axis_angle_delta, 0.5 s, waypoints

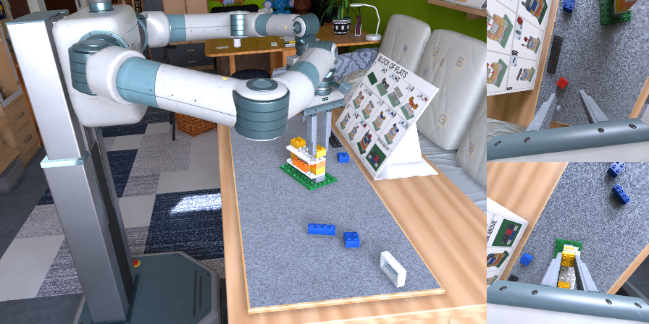R 614 -191 119, 0 0 -100, -92 -40 0, 30. L 655 173 128, 0 0 -100, -91 -40 0, 59. Base. Camera 359 -1202 630, 4 88 -47, 100 -8 -6

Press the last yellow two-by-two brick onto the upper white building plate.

right position: -0.1 0.0 -0.7; gripper: 2.0
left rotation: 0.97 0.22 0.05 0.1
base: 0.0 0.0 0.0
